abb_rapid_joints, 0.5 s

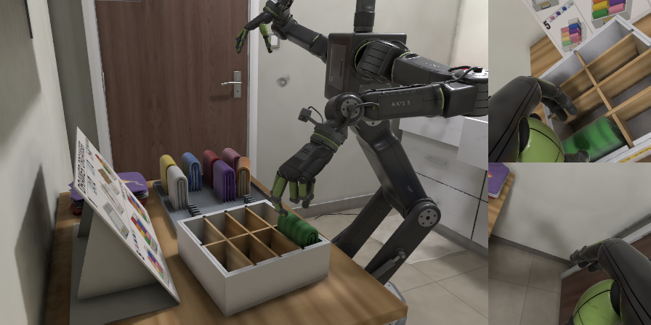R joints 119 56 -73 128 -87 101 -108, 363 -187 425, 0 0 -100, 100 0 0, 96, tips 15 -12 123, 21 106 124, 4 106 125, -13 107 122, -28 104 102. L joints 113 110 -119 104 64 -52 29, 350 591 143, -1 -1 -100, -90 -44 1, 44, tips 15 -17 124, 23 -76 125, 6 -77 125, -10 -40 63, -21 -39 59. Torso joints 454. Base. Camera 507 1311 488, -7 -94 -32, -100 7 0
T_ROB_R: MoveAbsJ [118.9,55.8,-72.9,128.5,-87.1,101.0,-107.8], vmax, fine, tool0;
T_ROB_R: g_MoveTo 96.0;
T_ROB_R: Set_thumb [15.0,-12.0,123.1];
T_ROB_R: Set_index [21.1,105.7,124.2];
T_ROB_R: Set_middle [4.0,106.3,125.3];
T_ROB_R: Set_ring [-12.5,106.7,121.6];
T_ROB_R: Set_little [-28.1,104.4,102.2];
T_ROB_L: MoveAbsJ [112.7,109.6,-118.5,104.2,64.4,-52.0,29.4], vmax, fine, tool0;
T_ROB_L: g_MoveTo 44.3;
T_ROB_L: Set_thumb [14.8,-17.0,124.0];
T_ROB_L: Set_index [23.4,-76.0,125.2];
T_ROB_L: Set_middle [5.7,-76.5,125.0];
T_ROB_L: Set_ring [-9.7,-39.9,63.3];
T_ROB_L: Set_little [-21.0,-38.6,58.9];
Set_torso [454.2];
Set_base [0.0,0.0,0.0];

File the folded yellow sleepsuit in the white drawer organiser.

T_ROB_R: MoveAbsJ [118.8,55.8,-72.9,128.5,-87.1,100.9,-107.7], vmax, fine, tool0;
T_ROB_L: MoveAbsJ [113.2,93.7,-122.9,111.4,56.1,-56.7,53.9], vmax, fine, tool0;
T_ROB_L: g_MoveTo 44.8;
T_ROB_L: Set_thumb [15.0,-17.0,124.0];
T_ROB_L: Set_index [23.4,-76.1,125.1];
T_ROB_L: Set_middle [6.7,-76.5,125.0];
T_ROB_L: Set_ring [-9.6,-39.9,65.8];
T_ROB_L: Set_little [-20.8,-38.7,59.3];
